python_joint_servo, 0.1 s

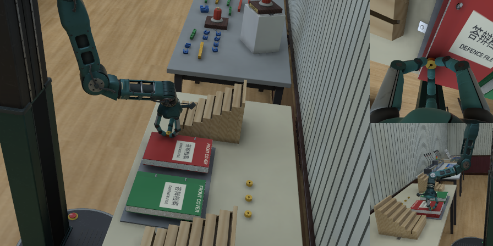R joints -26 4 76 38 -63 110, 362 204 817, -2 -1 -100, -11 -99 1, 19, tips 0 -19 151, 15 9 151, -14 8 151. Torso joints 832. Base. Camera 603 -1264 1900, -10 82 -57, 99 16 6
arm.servo_j([-0.457, 0.067, 1.331, 0.657, -1.094, 1.924])
arm.gripper.move(0.019)
arm.move_thumb(0.000, -0.019, 0.151)
arm.move_index(0.015, 0.009, 0.151)
arm.move_middle(-0.014, 0.008, 0.151)
torso.move(0.832)
base.move(0.000, 0.000, 0.000)

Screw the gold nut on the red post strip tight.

arm.servo_j([-0.532, -0.005, 1.417, 0.427, -0.827, 2.446])
arm.gripper.move(0.003)
arm.move_thumb(0.000, -0.007, 0.146)
arm.move_index(0.002, 0.001, 0.144)
arm.move_middle(-0.002, 0.000, 0.144)
